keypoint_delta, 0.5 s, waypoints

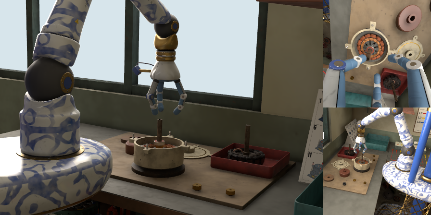R 16 278 1436, 0 100 0, 70 0 71, 58, tips 0 -37 146, 32 18 147, -32 18 147. Base. Camera 473, 1 19 98, 100 -3 0

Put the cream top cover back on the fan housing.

R571574630498501496501501506t500500500i500500499m500500500 B500500500
